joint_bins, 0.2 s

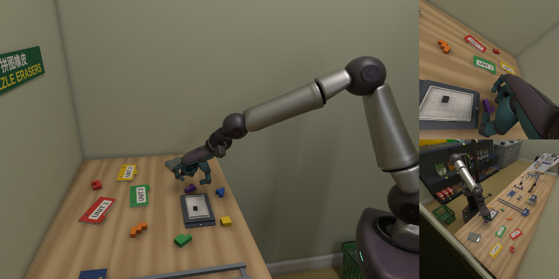R joints 20 33 33 89 -29 24 13, 658 72 44, 4 1 -100, 98 21 4, 31, tips 16 16 107, 16 79 107, 6 44 74, -10 41 66, -21 39 60. Torso joints 545. Base. Camera 361 713 512, 32 -85 -41, -93 -37 4

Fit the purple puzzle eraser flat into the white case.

160 149 168 119 135 141 83 80 128 128 128 128 128 128 128 128 128 128 128 128 128 128 128 128 128 128 128
